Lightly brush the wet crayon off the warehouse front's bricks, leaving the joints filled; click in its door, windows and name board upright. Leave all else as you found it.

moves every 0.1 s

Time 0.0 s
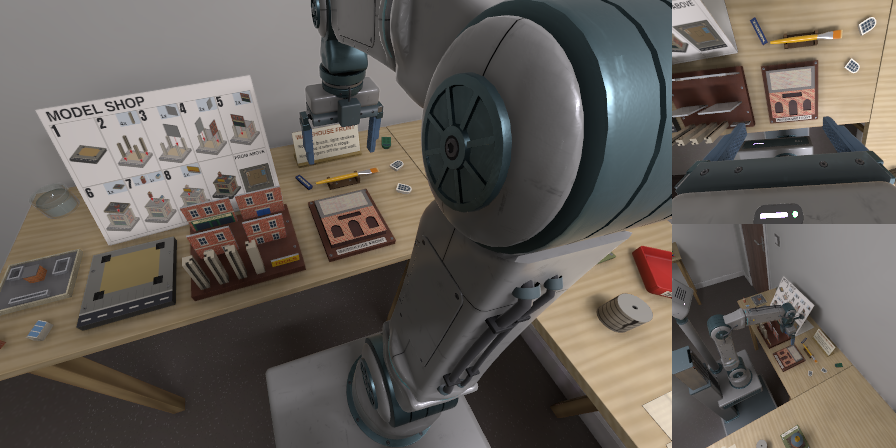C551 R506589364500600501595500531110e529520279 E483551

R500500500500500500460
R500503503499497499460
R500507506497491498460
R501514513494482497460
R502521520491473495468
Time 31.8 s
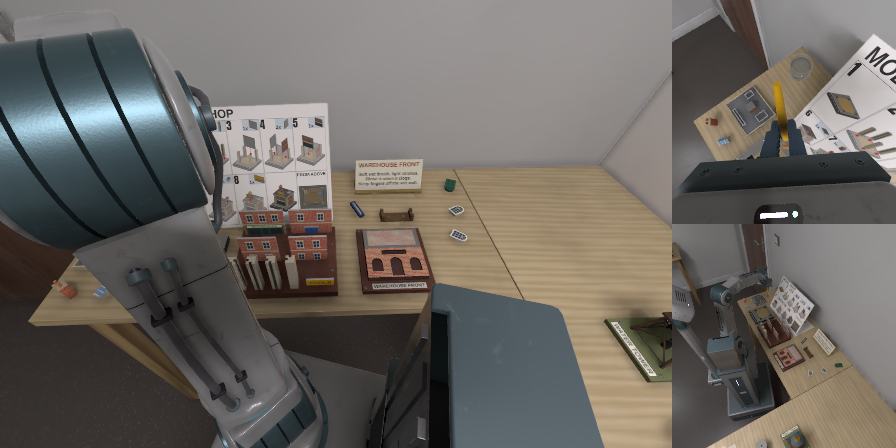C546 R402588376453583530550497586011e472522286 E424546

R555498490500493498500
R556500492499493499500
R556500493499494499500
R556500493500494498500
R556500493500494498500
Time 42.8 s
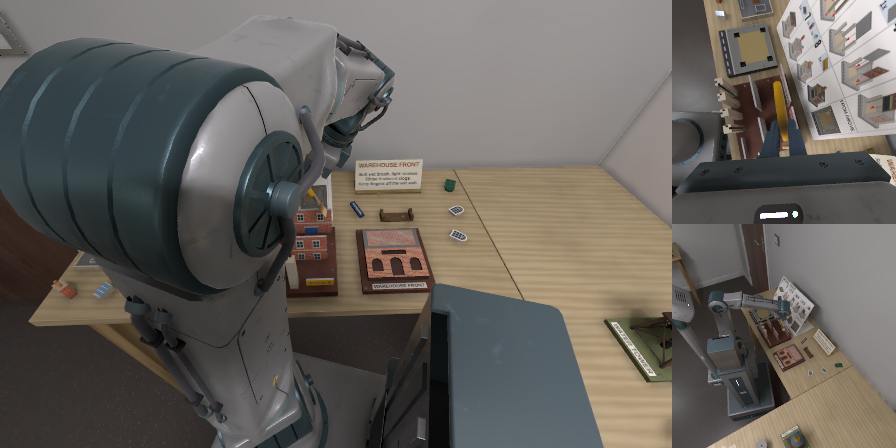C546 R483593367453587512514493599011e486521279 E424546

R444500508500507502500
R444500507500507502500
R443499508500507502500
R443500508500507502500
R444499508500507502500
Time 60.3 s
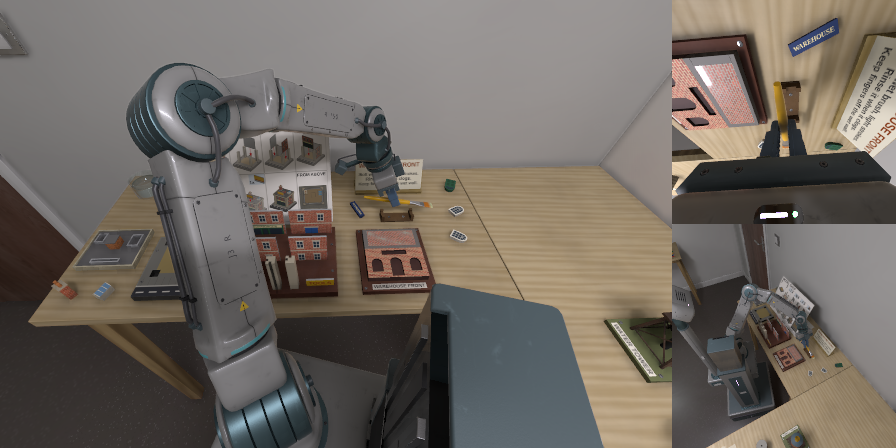C546 R541626390541591504493499600011e461540328 E424546

R521535514500500480500
R512529508500500489500
R505522503500500495500
R502513500
R500507499500500500500
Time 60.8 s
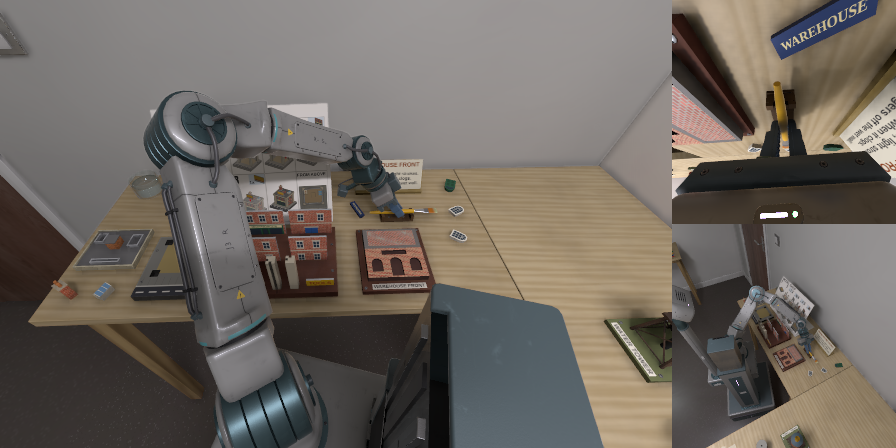C546 R547639394558582504493500600011e454552340 E424546

R500503499
hold
hold
R500501499500500500525
hold
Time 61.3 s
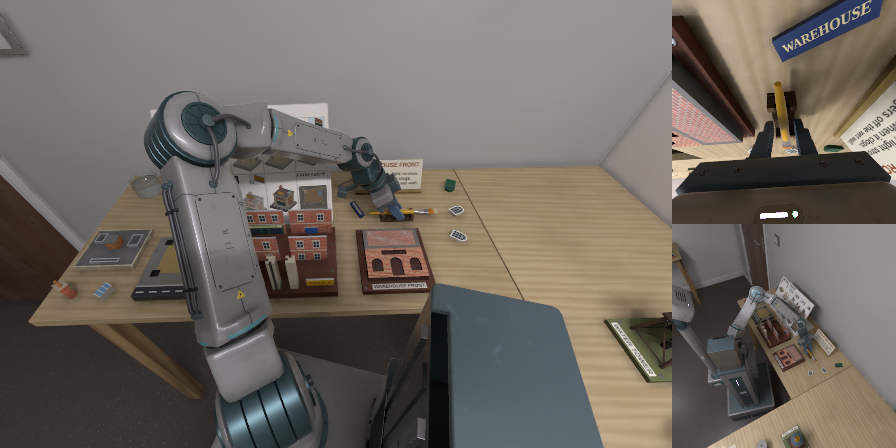C546 R547640394558582504493500600036e454552340 E424546

R500501500
hold
R500494500
R500482500e498495494
R501478500500502501500
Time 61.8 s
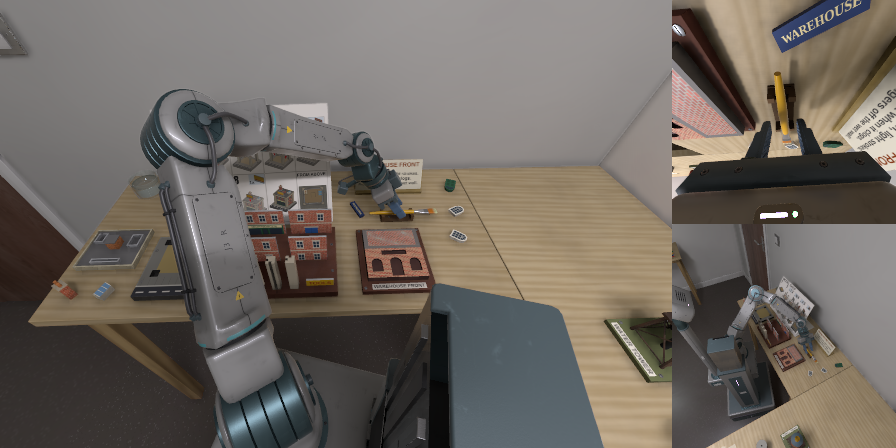C546 R547637394558582504493500600036e453551339 E424546

R503484502500505503500
R508492506501511506500
R515495510503520510500
R520498514504528514500
R523500516505532516500
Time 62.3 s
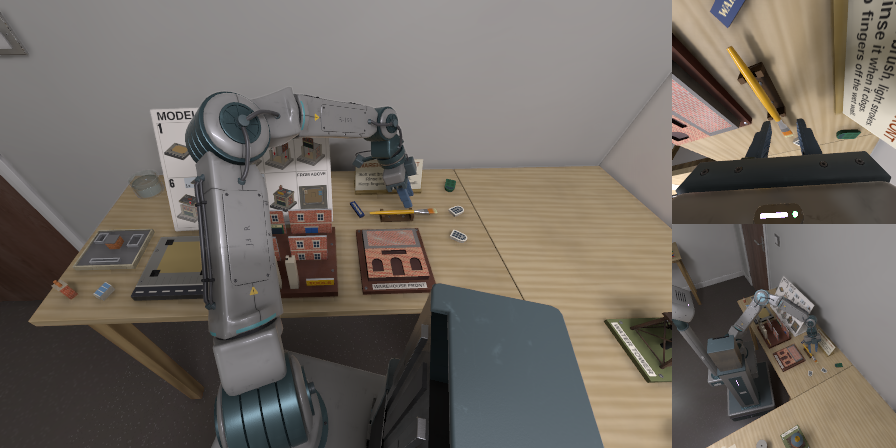C546 R554632399542591491528497596036e464555345 E424546

R524501518506534516500e554528528
R524501519508534516500e556529523
R524501520510534515500
R525499521513534513500
R525499522514535511500
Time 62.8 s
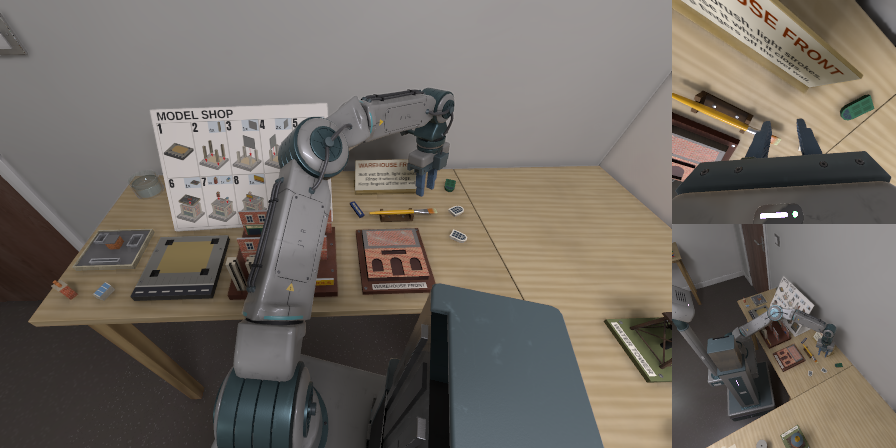C546 R567632410509599492580498560036e493568356 E424546

R526499523515535509500
R527499524516534507500
R528499524518534504500
R529498525518534502500
R530498526518535500500
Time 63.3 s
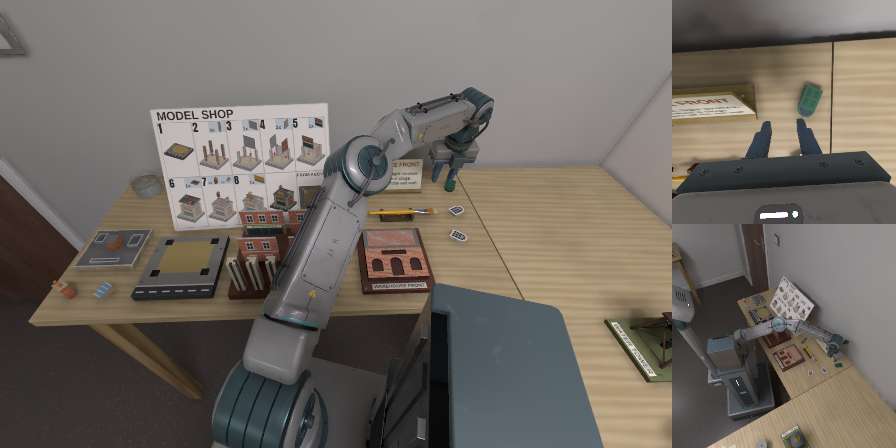C546 R580631421501599517600498507036e513575354 E424546

R528501524517532499500e504507502
R524504519515527499500
R517508512510518499500
R510510506505509499500
R503508502502503499500
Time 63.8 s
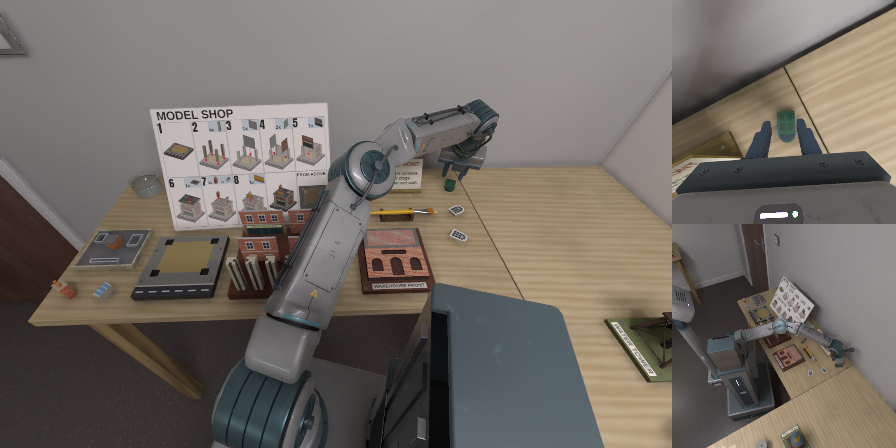C546 R591634430513593535594500465036e514579355 E424546

R500505501
hold
hold
hold
R500503499500501500512
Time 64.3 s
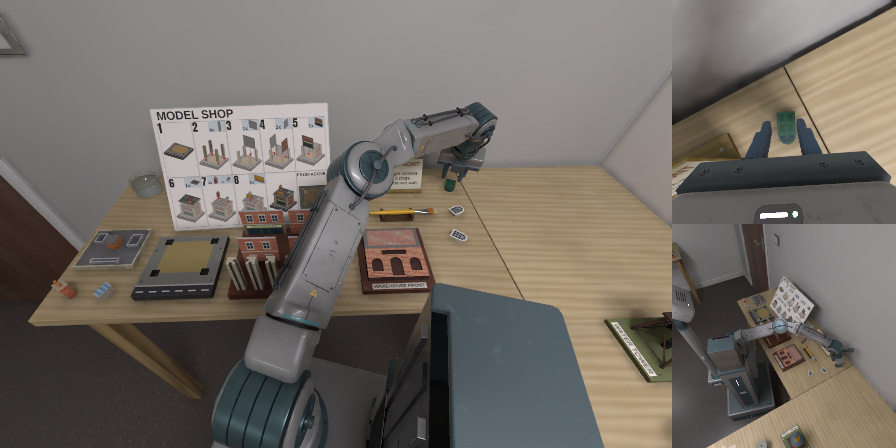C546 R591635430513593535594500465037e514579356 E424546

R501507498
R501512498500501500500
R500514498500501500500
R499511499
R500505500
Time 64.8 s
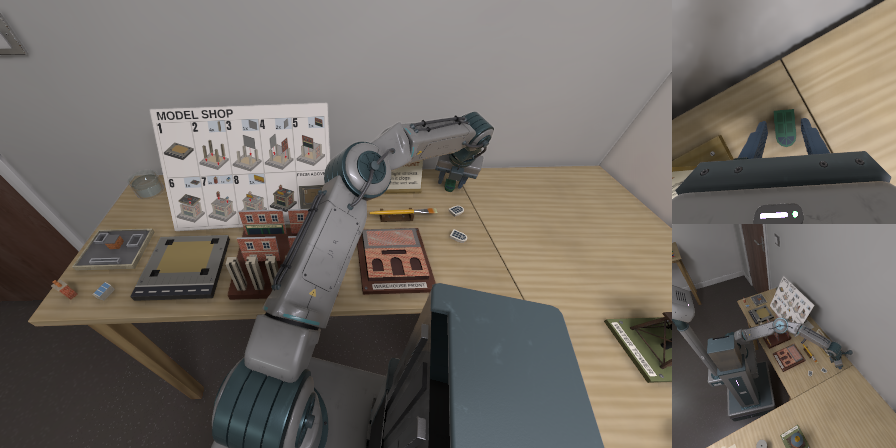C546 R591641429514593535593500463048e513580356 E424546

R501502500
hold
hold
hold
R500499499500500500460
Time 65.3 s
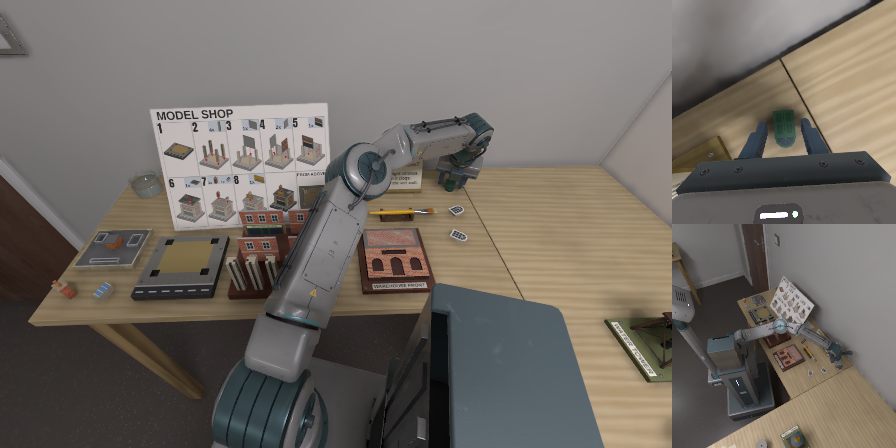C546 R592641429514593535593500463047e513580356 E424546

R500500499500500500460
R499500500500500500467
hold
hold
hold
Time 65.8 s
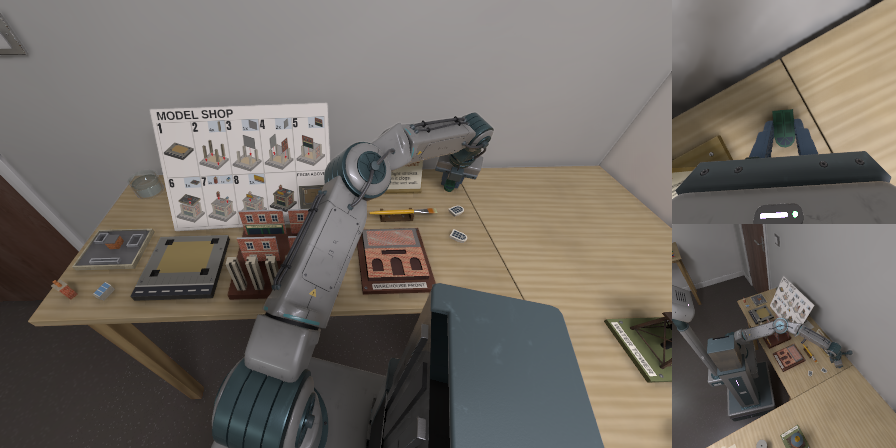C546 R591641429514593535593500463029e513580356 E424546

R500491500
R500483499
R499483496500503500500
R496488492500509500500
R489490483500519500500
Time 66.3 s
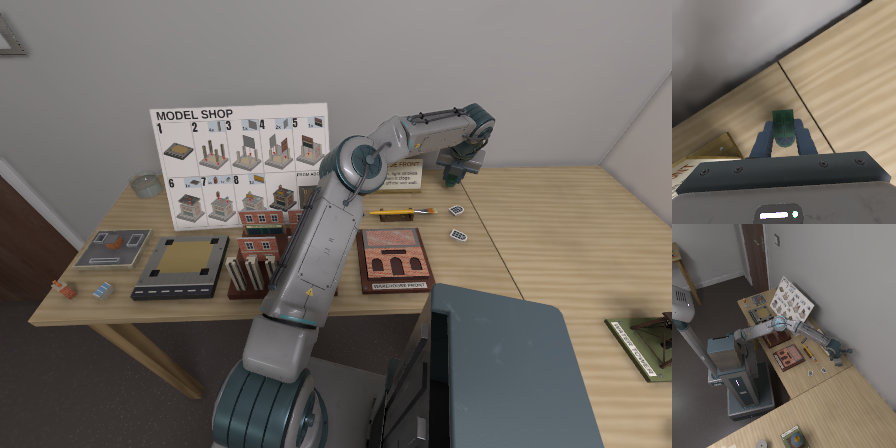C546 R591635427515593534591500458029e510576355 E424546

R483489472500528500500e452479504
R478489464499534500500
R477491461499538500500
R476492459499539500500
R476492459499540499500e451502503
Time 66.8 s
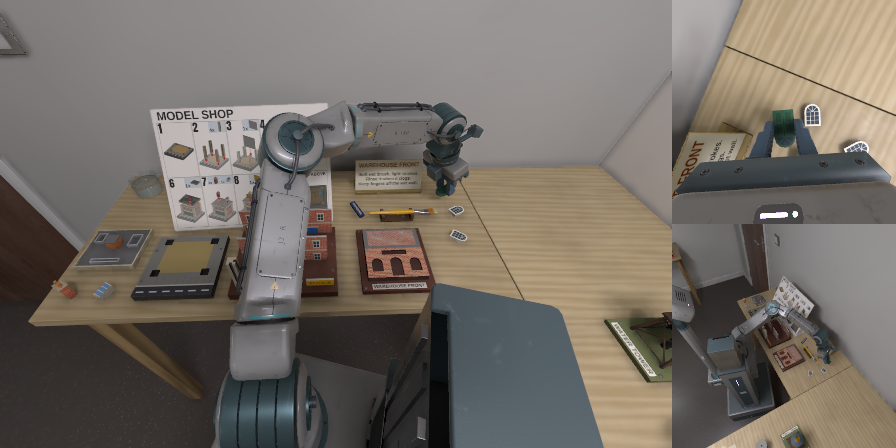C546 R579630407533593518544501410029e484567356 E424546

R475493459498540500500e455510505
R474495459499540500500e460513505
R474496457499540500500e465513504
R473498457499540500500e470516504
R472499458499539500500e474517504
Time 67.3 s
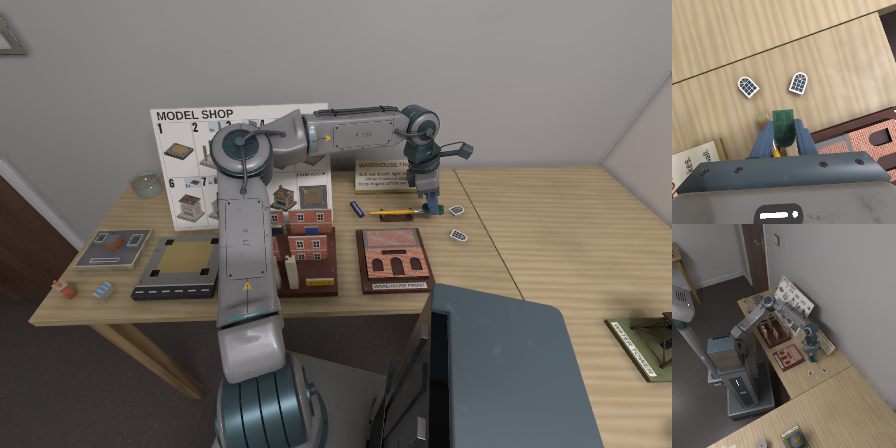C546 R565628384536593491473501404029e463572357 E424546

R472500458499539500500e478518504
R471500458499540501500e482517504
R471501459499540501500e486516504
R471500459499540500500e488515503
R470500460499540500500e491514503
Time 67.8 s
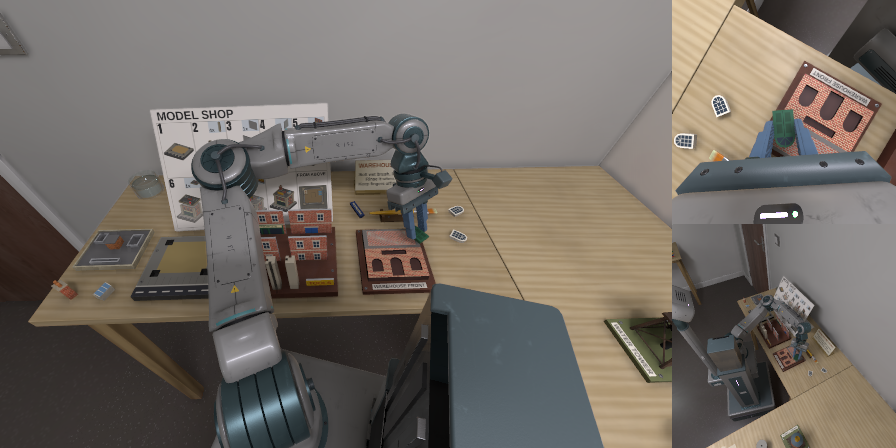C546 R550628362521593470416501445029e453581359 E424546

R470500461499539501500e493513503
R472501463499537501500e496512503
R478505471499530501500
R484509480499521500500
R492510490499511500500
